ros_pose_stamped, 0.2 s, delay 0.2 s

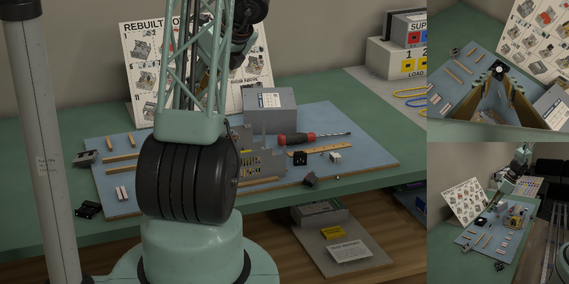R 647 16 151, 38 42 -82, 73 -69 -1, 36. Base. Camera -895 -55 816, 89 1 -46, 0 -100 -3
pose: {position: {x: 0.6467, y: 0.0160, z: 0.1509}, orientation: {x: -0.878, y: -0.377, z: -0.270, w: 0.122}}
gripper: {position: 0.0359}
base: {forward: 0.0000, left: 0.0000, turn_left: 0.000}

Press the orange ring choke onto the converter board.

pose: {position: {x: 0.6422, y: -0.0479, z: 0.1019}, orientation: {x: -0.895, y: -0.360, z: -0.241, w: 0.102}}
gripper: {position: 0.0428}
base: {forward: 0.0000, left: -0.0001, turn_left: 0.000}
